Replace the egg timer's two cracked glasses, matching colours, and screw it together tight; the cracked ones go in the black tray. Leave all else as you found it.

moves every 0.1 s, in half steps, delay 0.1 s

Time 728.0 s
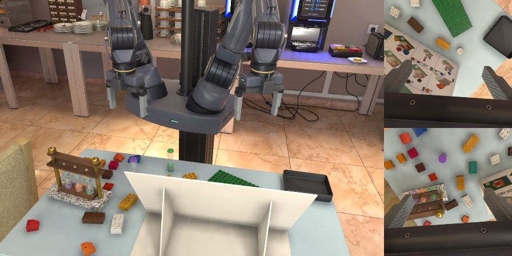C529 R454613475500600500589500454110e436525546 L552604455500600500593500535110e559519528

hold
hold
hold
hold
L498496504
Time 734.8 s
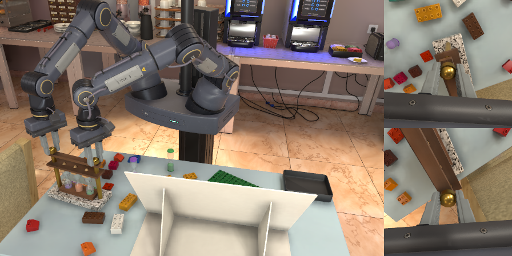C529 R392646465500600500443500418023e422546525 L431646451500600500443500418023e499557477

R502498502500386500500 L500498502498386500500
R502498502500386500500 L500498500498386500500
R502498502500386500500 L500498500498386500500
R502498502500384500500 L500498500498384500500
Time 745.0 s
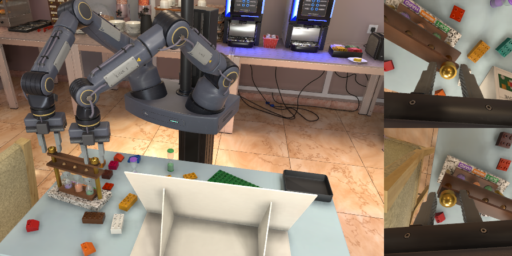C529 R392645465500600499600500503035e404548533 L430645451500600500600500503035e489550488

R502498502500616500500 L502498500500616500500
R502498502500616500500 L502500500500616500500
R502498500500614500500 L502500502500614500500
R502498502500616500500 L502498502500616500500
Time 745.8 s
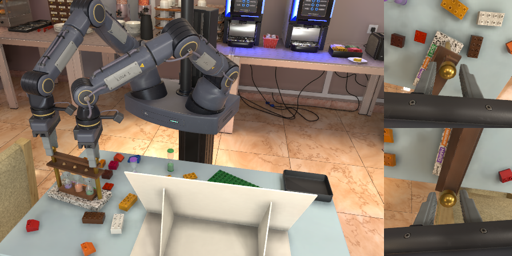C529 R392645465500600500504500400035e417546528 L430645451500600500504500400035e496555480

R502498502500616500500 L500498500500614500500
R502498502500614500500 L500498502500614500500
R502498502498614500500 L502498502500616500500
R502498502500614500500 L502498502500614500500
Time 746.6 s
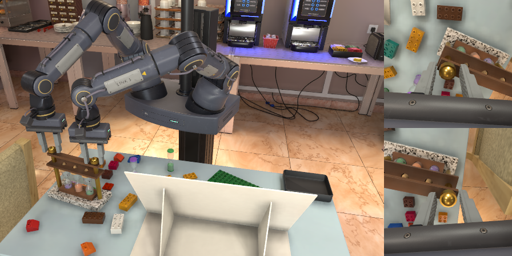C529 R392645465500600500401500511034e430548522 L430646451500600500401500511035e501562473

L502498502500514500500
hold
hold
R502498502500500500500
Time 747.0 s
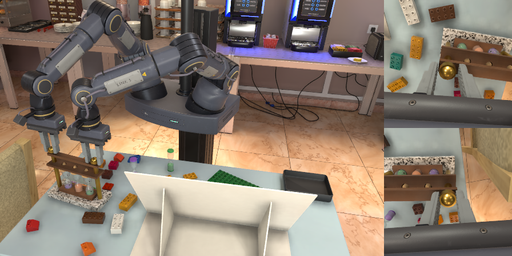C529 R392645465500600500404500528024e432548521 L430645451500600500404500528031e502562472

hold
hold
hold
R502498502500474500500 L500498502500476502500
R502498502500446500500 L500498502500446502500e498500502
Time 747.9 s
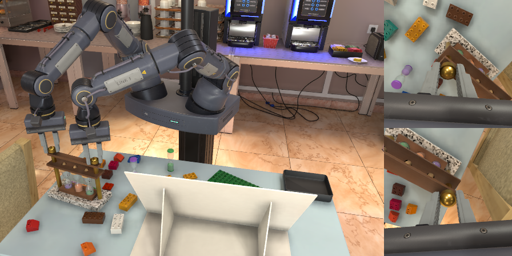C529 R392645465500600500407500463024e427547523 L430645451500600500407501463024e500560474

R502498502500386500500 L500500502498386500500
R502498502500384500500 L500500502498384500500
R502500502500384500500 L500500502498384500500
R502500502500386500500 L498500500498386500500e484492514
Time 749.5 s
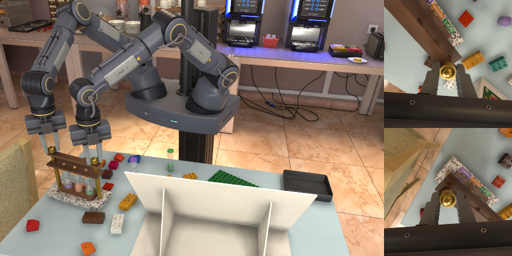C529 R392645465500600500585500553024e402549534 L430645451500600500585500553024e487549491

R502500502500384500500 L502500500500384498500
R502500502500382500500 L502500500500384498500
R502500502500386500500 L502500500500386500500
R502500502500390500500 L502500500500390500500
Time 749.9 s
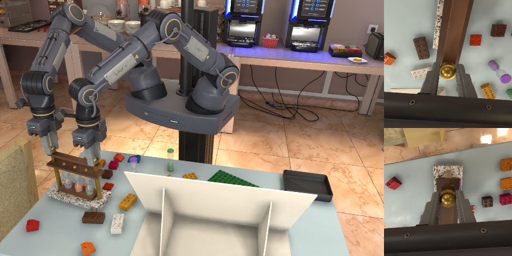C529 R392645465500600500526500596024e396553536 L430645451500600500527500596024e483549496

R502500502500406500500 L502500500500406500500
R502500502500428500500 L502500500500428500500
R502500502500462500500 L502500500500460500500
R502500502500486500500
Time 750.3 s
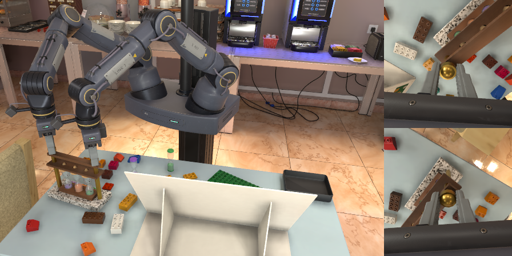C529 R392645465500600500457500590024e392555538 L430645451500600500457500590024e479549500

hold
hold
R502500502500500500511 L502500502500500500511
hold
hold
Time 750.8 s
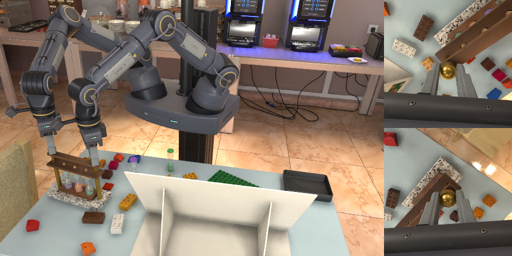C529 R392645465500600500455500589024e392556538 L430645451500600500455500589024e478549501

hold
R502500500
hold
R502498500500506500500 L502498500500504500500
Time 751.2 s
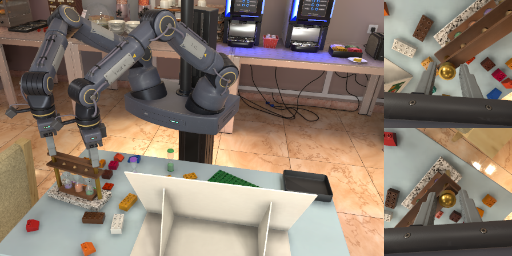C529 R392646465500600500455500589035e392556538 L430645451500600500455500589035e478549501

R502498500500526500500 L502500500500526500500
R502498500500552500500 L502500500500552500500
R502496500500580500500 L502498502500580500500
R502496502500600500500 L504498500500600500500
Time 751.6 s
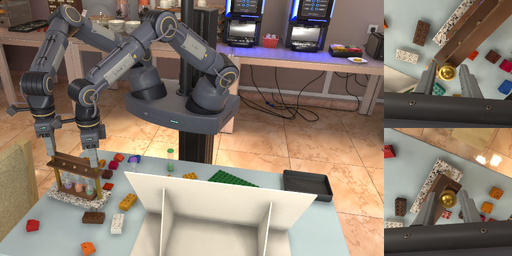C529 R392646465500600500480500598035e393555537 L430646451500600500480500598035e479549499

R502498502500610500500 L504498500500610500500
R502500502500614500500 L502498500500614500500
R502498500500616500500 L502498502500616500500
R502498500500614500500 L502498502502614500500
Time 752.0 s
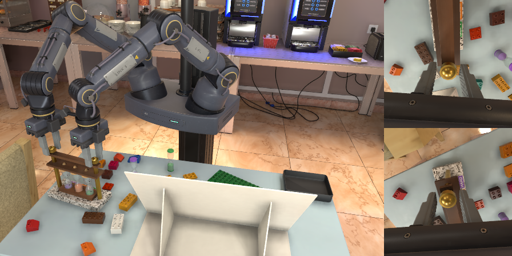C529 R392646465501600500548500588035e397552536 L430645451500600500548500588035e484549495

R502496502500614500500 L502498502502614500500
R502498502502614500500 L502498500500614500500
R502498500500616500500 L502498500500616500500e521512470
R502498500500614500500 L502500502500614500500
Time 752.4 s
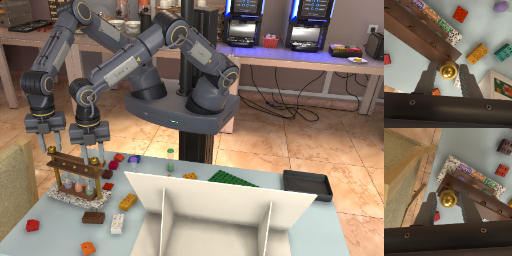C529 R392645465500600500599500514035e403549534 L430645451500600500599500514035e488550490

R502498502500616500500 L502500502500616500500
R502498502500614500500 L502498502500614500500
R502498502500614500500 L502498500500614500500
R502498502500614500500 L502498500500614500500
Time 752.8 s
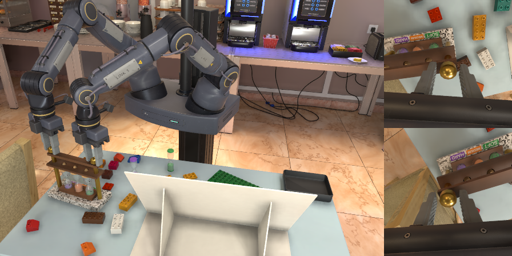C529 R392645465500600500577500436035e409547531 L430645451500600500576500436035e492552484

R502498502500616500500 L502498502500616500500
R502498502500616500500 L502498502500616500500
R502498500500616500500 L500500502500616500500
R502500500500612500500 L500500502500612500500
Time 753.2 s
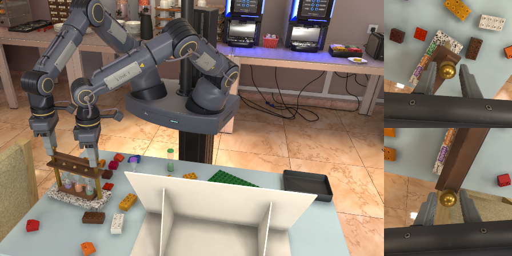C529 R392645465500600500503500400035e416546529 L430645451500600500503500400035e496554480

R502498502500612500500 L502498500500612500500
R502498502500612500500 L502498502500612500500
R502498502500616500500 L502498502500616500500e513524477
R502498502500616500500 L502498502500616500500
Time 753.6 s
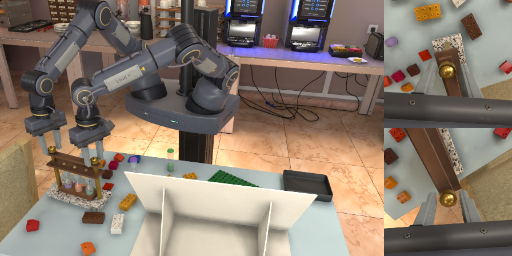C529 R392645465500600500429500430035e422546526 L430645451500600500429500430035e498557477

R500498502500616500500 L502498500500616500500
R500500502500610500465e522510486 L502500502500610500465
R500498500500592500500 L500500502500592500500
R502498502500570500500 L502498500500570500500
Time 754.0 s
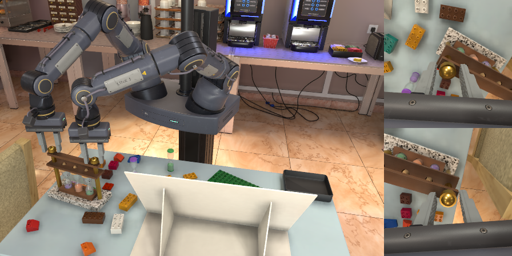C529 R392645465500600500400500495035e428547523 L430645451500600500400500495035e501561473

R502498502500538502500 L500498502500538500500
L500498502500514500500
hold
R502498502500500500500
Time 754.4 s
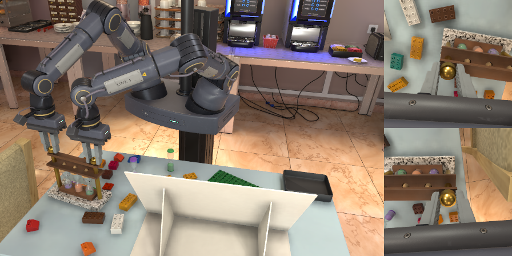C529 R392645465500600500404500528024e431548522 L430645450501600500404501528024e502563472

hold
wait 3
R502498502500474500500 L502500502500474500500
R502498502500446500500 L502500502500446500500
R502498502500418500500 L500500502500418500500
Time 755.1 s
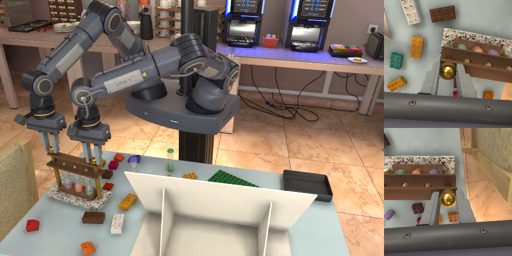C529 R392645465500600500402500522024e430547522 L430645450500600500402500521024e502562472

R502498502500396500500 L500500502500398500500
R502498502500388500500 L500500502498388500500e491490511
R502498502500384500500 L500500502498384500500
R502498502500384500500 L498500502498384500500
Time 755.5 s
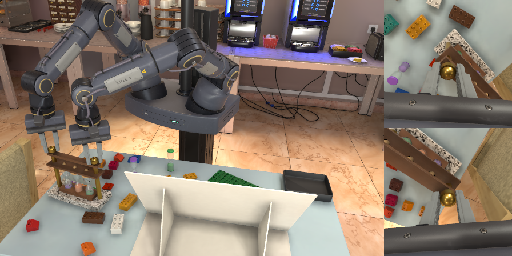C529 R392645465500600500411500455024e425546524 L430645450500600500411500455024e500559474

R502500502500386500500 L498500502498386500500
R502500502500386500500 L498500502498386500500
R502500502500386500500 L498500502498384500500
R502500502500386500500 L498500502498386500500
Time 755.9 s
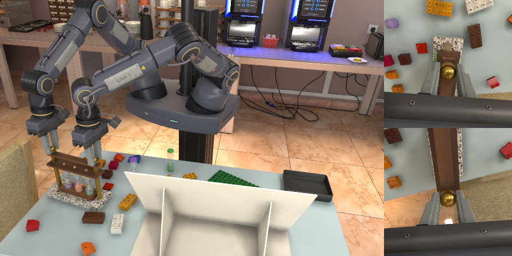C529 R392645465500600500475500403024e418546527 L431645451500600500474500403024e497556478

R502500502500386500500 L498500500498386500500
R502500502500384500500 L498500500498384500500
R502500502500388500500 L498500500498386500500
R502500502500384500500 L498500500498384500500
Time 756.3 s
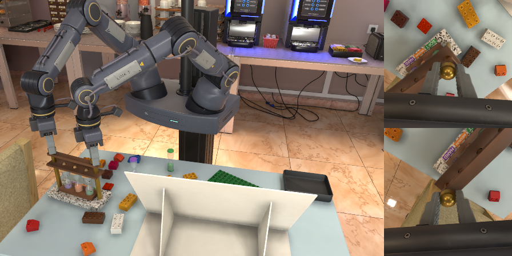C529 R392645465500600500554500416024e412546530 L431645451500600500553500416024e494553482

R502500502500386500500 L498500498498386500500
R502500502500386500500 L498500498498386500500e482498518
R502500502500386500500 L498500498498384500500
R502500502500388500500 L500500498498386500500
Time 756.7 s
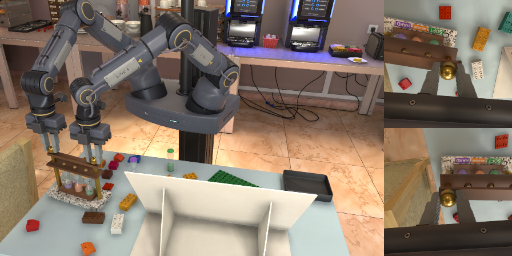C529 R392645465500600500599500484024e405548533 L430645451500600501599500484024e490551487

R500500502500386500500 L502500498498386500500
R500500502500386500500 L502500498498386500500
R502500500500384500500 L502500500500384500500
R502500500500386500500 L502500500500386500500
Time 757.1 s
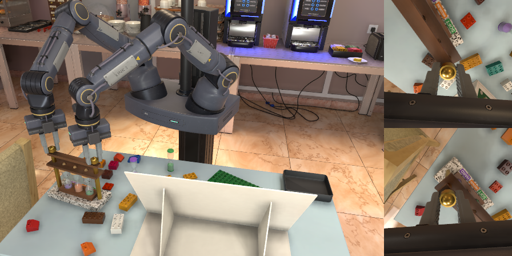C529 R392645465500600500578500562024e400550535 L430645451500600500578500562024e486549492

R502500500500386500500 L502500500498386500500
R502500502500386500500 L504500500498384500500
R502500502500388500500 L504500500500388500500
R502500502500406500500 L504500500500406500500
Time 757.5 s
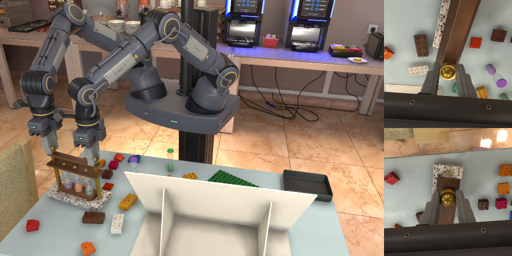C529 R392645465500600500517500599024e395553537 L430645451500600500517500599024e481549497

R502500500500430500500 L504500502500430500500
R502500502500462500500 L504500502500462500500
hold
hold
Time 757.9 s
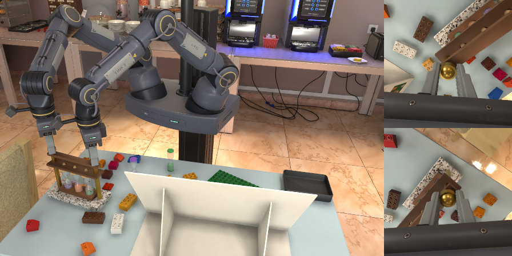C529 R392645465500600500456500590024e392555538 L430645451500600500456500590024e479549501

hold
R502486500
R504472502 L504498502
R507466513500510500500 L504486502
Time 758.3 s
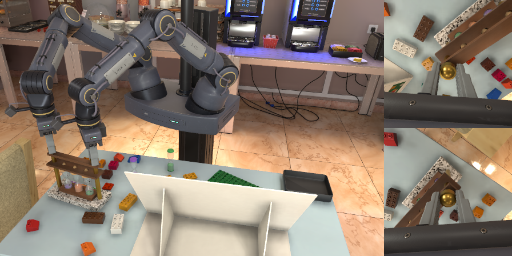C529 R392644465500600500455500589024e392555538 L430645451500600500455500589024e478549501

R515474530500524500500 L506474503500504498500
R524496555500540500500 L513470507500516500500
R534522576500554500500 L525478515500532500500e527474495
R539542589500560500500 L544494525500556500500
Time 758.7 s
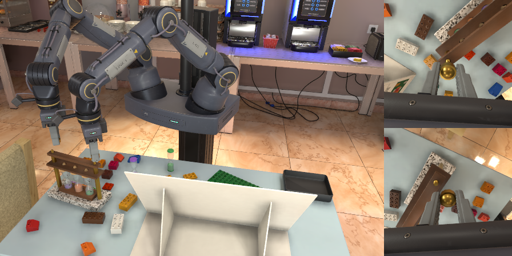C529 R395641473500600500475500597024e393549543 L431641452500600500462500592024e480547502

R541550589500560500500 L561510533500578500500
R541554589500558500500 L568520538502588500500
R537556587502556500500 L566526537502590500500
R537560587502556500500e510490503 L563536535500592500500
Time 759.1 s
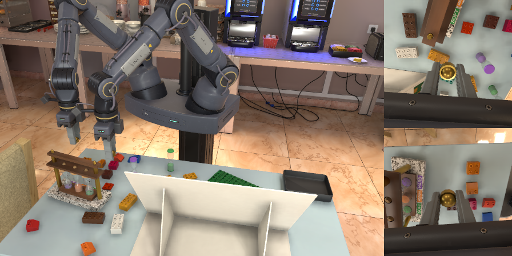C529 R403652492500600499518501598024e396541549 L444643458500600500516500599024e490539500

R537562585500558500500e515494492 L557546532500592500500
R537564585500556500500 L547558527500592500500
R535566580500554500500 L538568522500592500500
R532572572500552500500 L530582517500592500500
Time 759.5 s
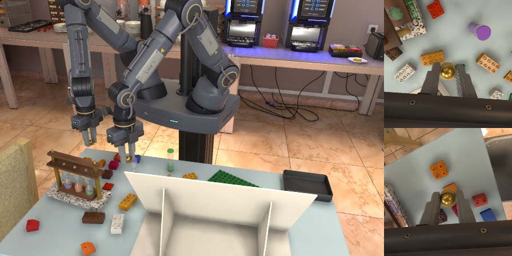C529 R410666510500600500555500583024e400539548 L454654464500600500575500567024e498537496

R526570557500544500500 L523586513500588500500
R518566538500528500500 L517592508500586500500
R506554515500512500500 L510586505500572500500
R502542504 L504574504500548500500e486558462
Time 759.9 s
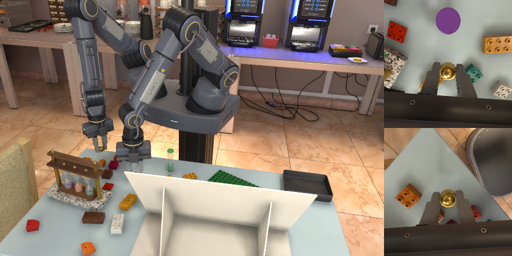C529 R415680520500600500575500566024e409543535 L459673467500600500600500510024e497546486

R500528500 L502556502500524500500e487546474
R502518500 L502540502500510500500
R502510500 L502528500
R502504500 L500516500
